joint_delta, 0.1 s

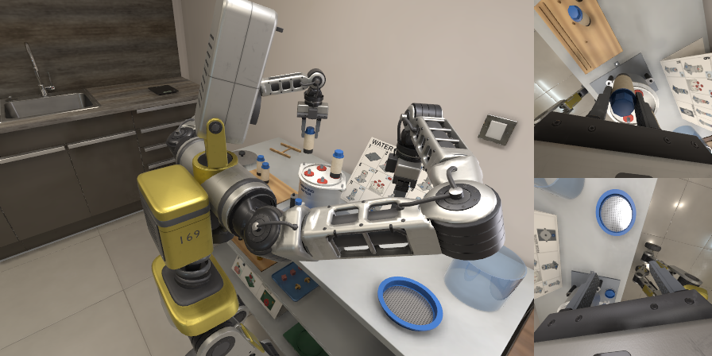R joints 137 53 -116 105 -61 96 107, 398 -254 353, 0 0 -100, -87 -50 0, 88. L joints 109 33 -95 69 -77 101 86, 536 218 321, 0 0 -100, 77 -64 0, 39. Torso joints 415. Base. Camera -202 -550 767, 49 70 -53, 83 -56 3

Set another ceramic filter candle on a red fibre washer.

R500501500500500500500500 L515436497457520506779490 B500500500
